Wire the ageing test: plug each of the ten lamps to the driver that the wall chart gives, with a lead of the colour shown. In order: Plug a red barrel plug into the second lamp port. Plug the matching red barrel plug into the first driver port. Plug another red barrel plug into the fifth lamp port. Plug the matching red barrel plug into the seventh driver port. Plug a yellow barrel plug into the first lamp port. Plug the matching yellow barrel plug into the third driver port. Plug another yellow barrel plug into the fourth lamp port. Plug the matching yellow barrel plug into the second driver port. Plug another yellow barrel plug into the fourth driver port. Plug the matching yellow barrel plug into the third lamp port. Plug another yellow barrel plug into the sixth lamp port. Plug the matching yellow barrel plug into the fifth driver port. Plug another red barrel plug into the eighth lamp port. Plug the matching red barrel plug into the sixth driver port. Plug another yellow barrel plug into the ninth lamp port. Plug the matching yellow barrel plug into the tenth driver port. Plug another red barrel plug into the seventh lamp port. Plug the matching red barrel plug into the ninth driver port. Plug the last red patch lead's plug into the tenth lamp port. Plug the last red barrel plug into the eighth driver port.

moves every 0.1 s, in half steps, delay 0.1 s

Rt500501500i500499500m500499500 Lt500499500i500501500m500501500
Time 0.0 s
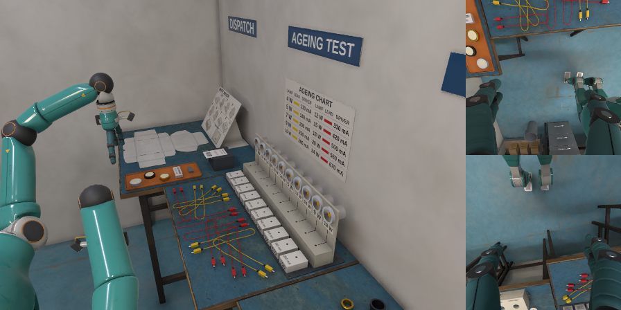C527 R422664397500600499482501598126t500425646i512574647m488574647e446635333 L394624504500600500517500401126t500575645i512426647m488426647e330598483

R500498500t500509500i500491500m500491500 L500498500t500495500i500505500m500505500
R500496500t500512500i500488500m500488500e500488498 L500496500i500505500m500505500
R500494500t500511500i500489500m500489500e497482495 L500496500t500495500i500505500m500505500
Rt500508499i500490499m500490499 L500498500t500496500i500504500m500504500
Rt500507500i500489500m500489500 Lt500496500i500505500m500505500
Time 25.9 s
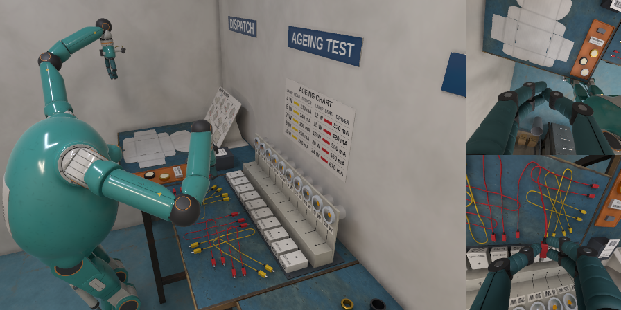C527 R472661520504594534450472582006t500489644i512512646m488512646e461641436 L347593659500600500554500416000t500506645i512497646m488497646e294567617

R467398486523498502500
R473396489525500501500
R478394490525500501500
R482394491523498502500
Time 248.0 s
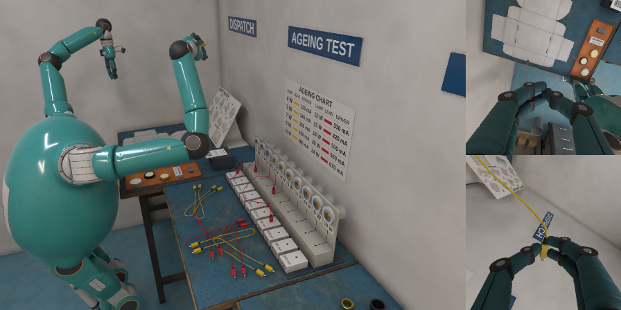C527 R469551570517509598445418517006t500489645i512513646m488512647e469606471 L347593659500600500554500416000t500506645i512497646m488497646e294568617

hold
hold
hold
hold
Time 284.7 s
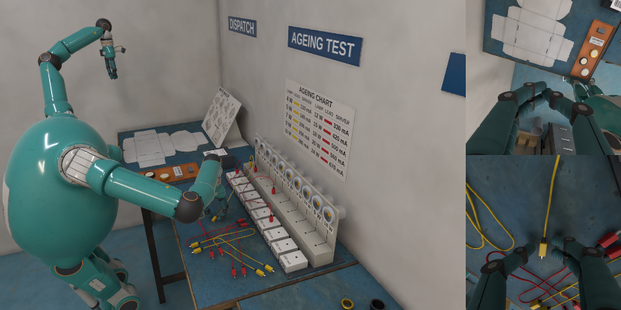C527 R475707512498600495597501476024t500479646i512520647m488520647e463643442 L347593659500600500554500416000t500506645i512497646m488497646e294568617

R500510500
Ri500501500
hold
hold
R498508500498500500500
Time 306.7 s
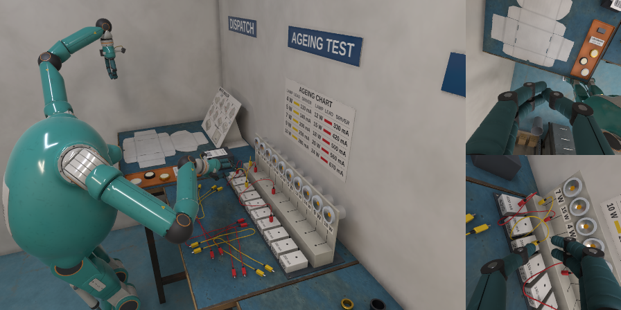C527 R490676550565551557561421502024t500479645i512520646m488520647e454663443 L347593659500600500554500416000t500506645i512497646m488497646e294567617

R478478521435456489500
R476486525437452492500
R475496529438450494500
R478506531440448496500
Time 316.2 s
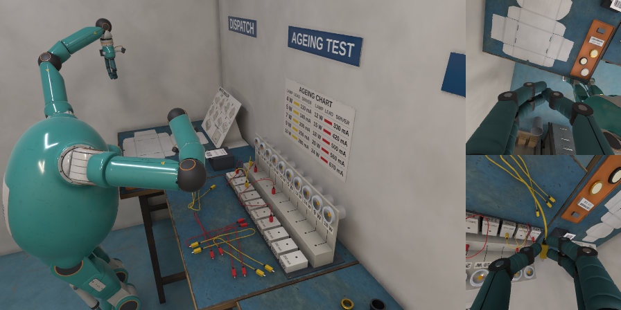C527 R459648545517582555423476560006t500489645i512512646m488512646e467617442 L347593659500600500554500416000t500506645i512497646m488497646e294568617

R486396478529498492500e474458440
R488396482529498492500e471458447
R491394484529498492500
R491394487529498492500
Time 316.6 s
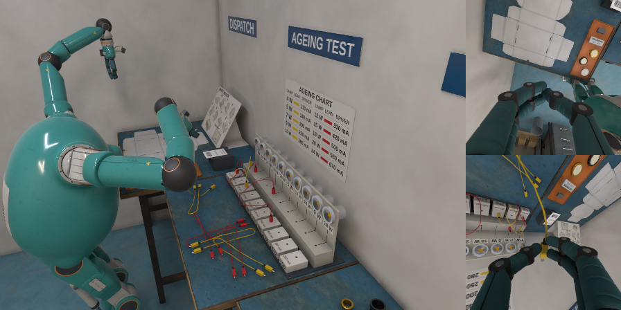C527 R456624541521567572421468553006t500489645i512512646m488512646e461608430 L347593659500600500554500416000t500506645i512497646m488497646e294567617

R494394491529498494500
R496392493531498492500
R496394493531498492500
R497394495529498492500
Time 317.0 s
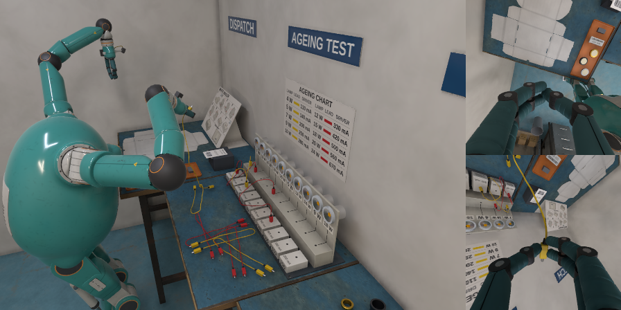C527 R455603539523551583419462545006t500489645i512512646m488512646e456602422 L347593659500600500554500416000t500506645i512497646m488497646e294567617

R497392496529500492500
R499392496531500492500e496486501
R500394498531498492500e498488502
R500402498527498493500
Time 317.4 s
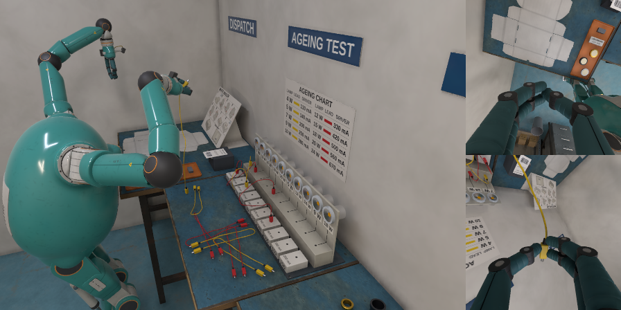C527 R454580538525530592417459536006t500489645i512512646m488512646e455599421 L347593659500600500554500416000t500506645i512497646m488497646e294567617

R498410498521500494500
R500430500514500497500
R500442500508500498500
R502456500504500499500
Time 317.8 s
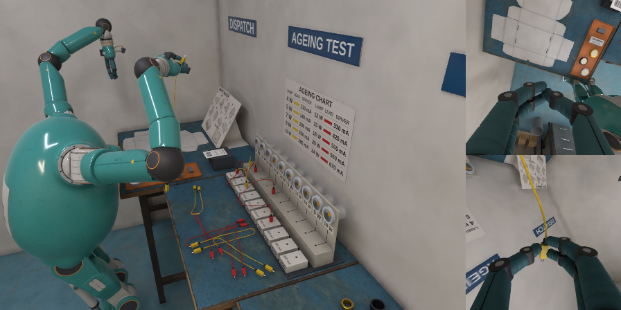C527 R454559538526512596414457528006t500489645i512512646m488512646e457597425 L347593659500600500554500416000t500506645i512497646m488497646e294567617

R500466498
R500476498502500500500
R500486500
hold
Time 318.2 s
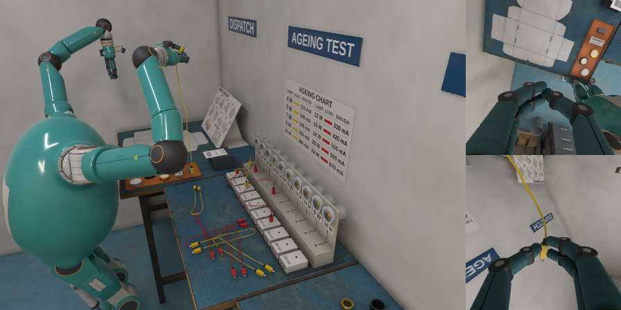C527 R454550538526509596414457527006t500489645i512512646m488512646e458594429 L347593659500600500554500416000t500506645i512497646m488497646e294567617

R500498500
hold
hold
hold
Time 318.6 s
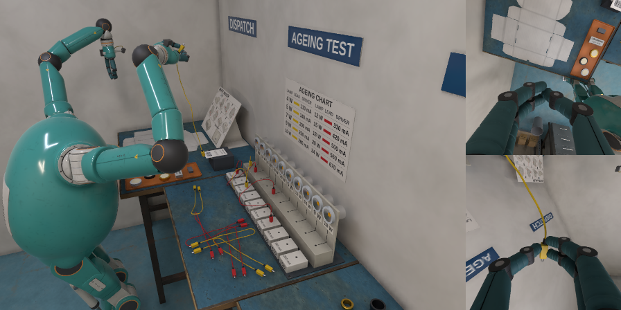C527 R455549538526509596414456527006t500489645i512512646m488512646e458594430 L347593659500600500554500416000t500506645i512497646m488497646e294568617

hold
hold
hold
hold
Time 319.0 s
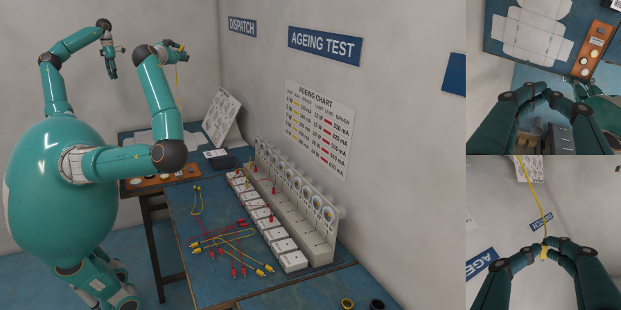C527 R455549538526509596414456527006t500489645i512512646m488512646e458594430 L347593659500600500554500416000t500506645i512497646m488497646e294568617

hold
hold
hold
hold
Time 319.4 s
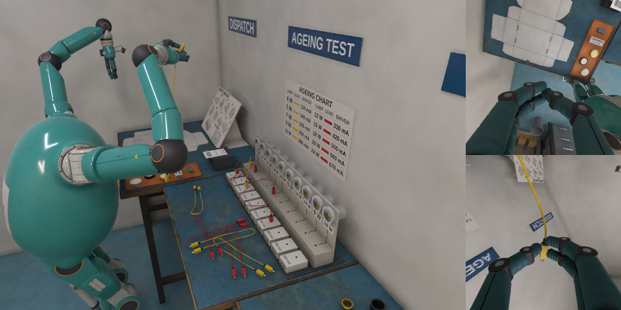C527 R455549538526509596414456527006t500489645i512512646m488512646e458594430 L347593659500600500554500416000t500506645i512497646m488497646e294568617

hold
hold
hold
hold
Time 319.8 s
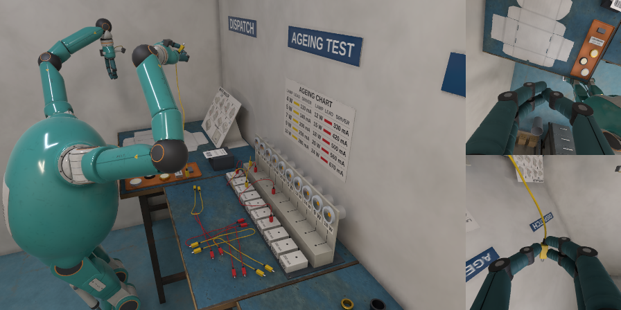C527 R455549538526509596414456527006t500489645i512512646m488512646e458594430 L347593659500600500554500416000t500506645i512497646m488497646e294568617

hold
hold
hold
hold
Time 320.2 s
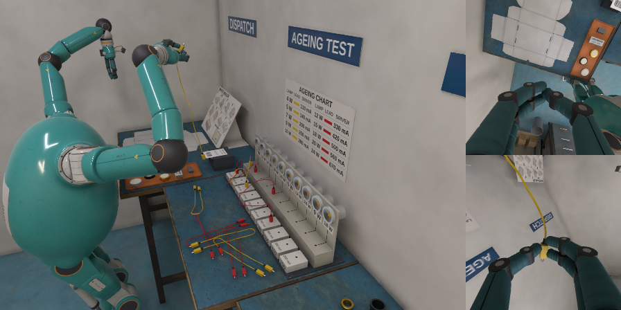C527 R455549538526509596414456527006t500489645i512512646m488512646e458594430 L347593659500600500554500416000t500506645i512497646m488497646e294568617

hold
hold
hold
hold
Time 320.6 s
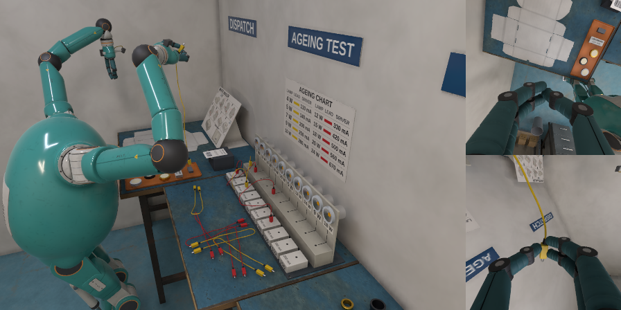C527 R455549538526509596414456527006t500489645i512512646m488512646e458594430 L347593659500600500554500416000t500506645i512497646m488497646e294568617

hold
hold
hold
hold
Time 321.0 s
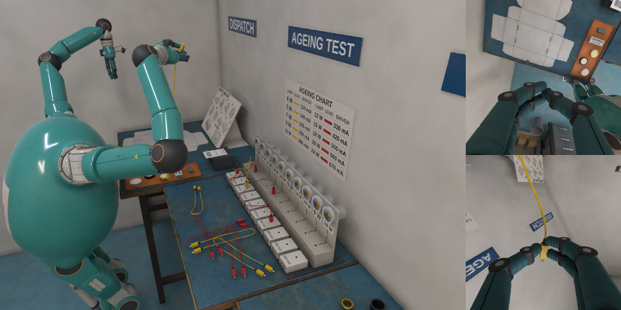C527 R455549538526509596414456527006t500489645i512512646m488512646e458594430 L347593659500600500554500416000t500506645i512497646m488497646e294568617

hold
hold
hold
hold
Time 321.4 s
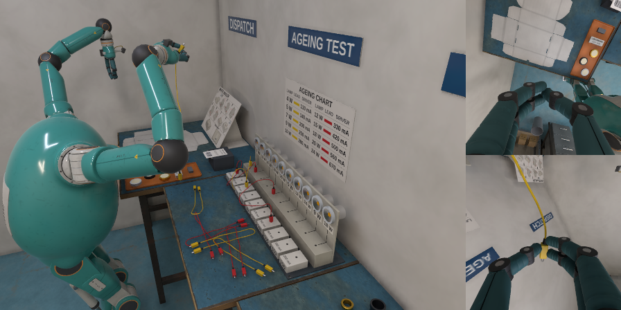C527 R455549538526509596414456527006t500489645i512512646m488512646e458594430 L347593659500600500554500416000t500506645i512497646m488497646e294568617

hold
hold
hold
hold
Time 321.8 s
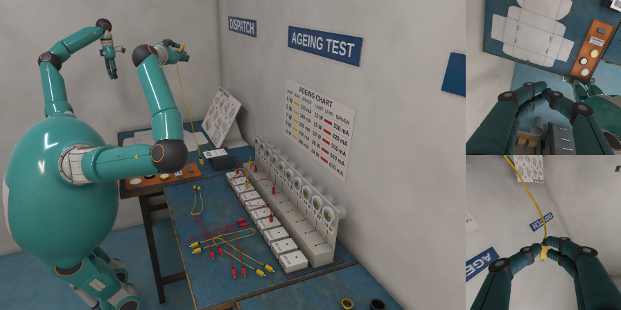C527 R455549538526509596414456527006t500489645i512512646m488512646e458594430 L347593659500600500554500416000t500506645i512497646m488497646e294568617

hold
hold
hold
hold
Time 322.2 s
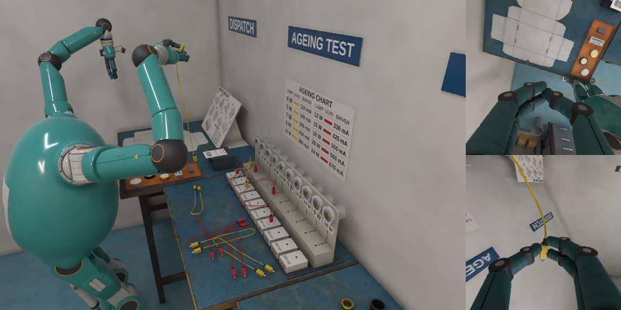C527 R455549538526509596414456527006t500489645i512512646m488512646e458594430 L347593659500600500554500416000t500506645i512497646m488497646e294568617

hold
hold
hold
hold
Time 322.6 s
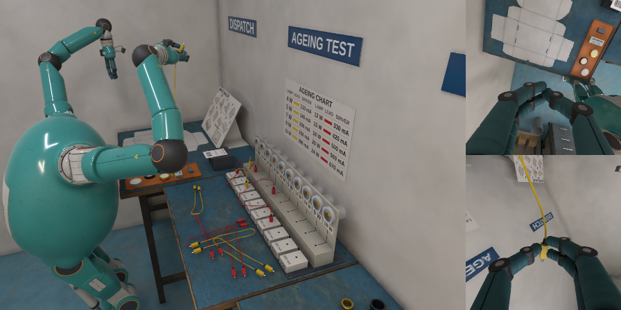C527 R455549538526509596414456527006t500489645i512512646m488512646e458594430 L347593659500600500554500416000t500506645i512497646m488497646e294568617

hold
hold
hold
hold
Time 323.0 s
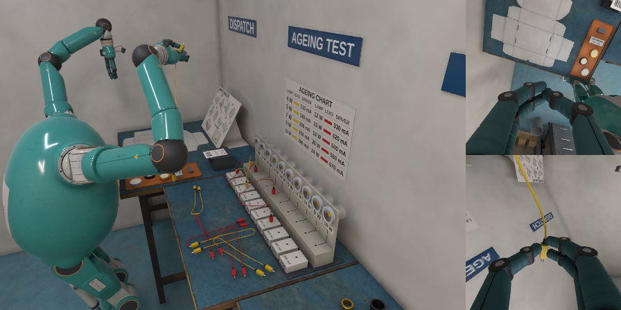C527 R455549538526509596414456527006t500489645i512512646m488512646e458594430 L347593659500600500554500416000t500506645i512497646m488497646e294568617

hold
hold
hold
hold
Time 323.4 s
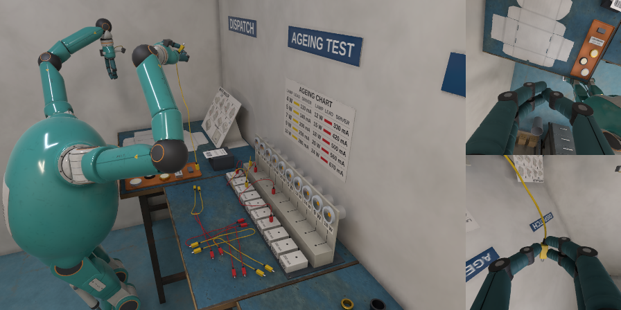C527 R455549538526509596414456527006t500489645i512512646m488512646e458594430 L347593659500600500554500416000t500506645i512497646m488497646e294568617

hold
hold
hold
hold
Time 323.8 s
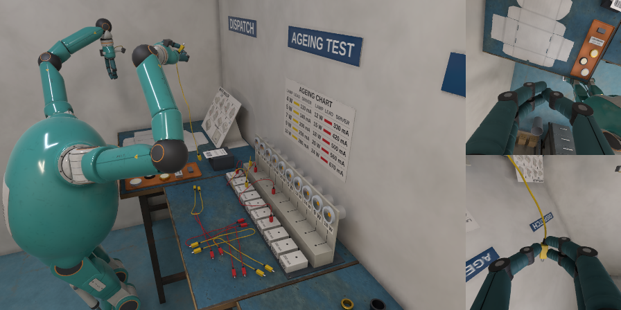C527 R455549538526509596414456527006t500489645i512512646m488512646e458594430 L347593659500600500554500416000t500506645i512497646m488497646e294568617

hold
hold
hold
hold
